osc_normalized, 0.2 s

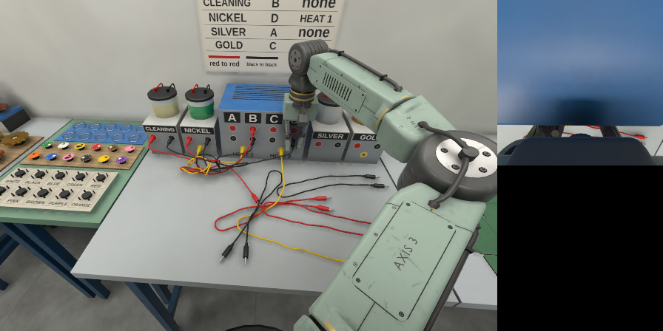R 810 -94 893, 5 0 -100, 0 -100 0, 19. Base. Camera 240 5 1300, 75 5 -66, 6 -100 0

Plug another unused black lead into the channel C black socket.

[-0.063, -0.008, 0.164, 0.001, 0.002, -0.056, 0.68, 0.000, 0.000, 0.000]
